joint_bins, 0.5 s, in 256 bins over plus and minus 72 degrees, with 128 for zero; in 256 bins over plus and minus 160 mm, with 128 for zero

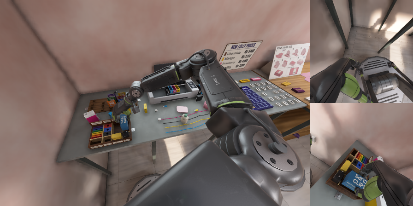R joints 96 38 -118 101 101 -29 -16, 465 -68 908, 0 1 -100, 34 94 1, 30, tips 15 24 124, 24 69 125, 6 69 125, -10 42 56, -22 42 51. L joints -44 12 5 107 42 -55 7, 110 187 631, -40 -54 -74, -85 -8 52, 96, tips 15 12 123, 21 -106 124, 4 -106 125, -13 -107 122, -28 -104 102. Torso joints 451. Base. Head -33 48. Camera 87 -43 1418, 56 -36 -74, -54 -84 0

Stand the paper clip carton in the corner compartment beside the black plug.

126 127 127 125 131 128 126 40 128 128 128 128 128 128 128 128 128 128 128 128 128 128 128 128 128 128 129 128 128 128 255 128 128 128 128 128 128 128 128 128 128 128 128 128 128 128 126 128 128 128 128 128
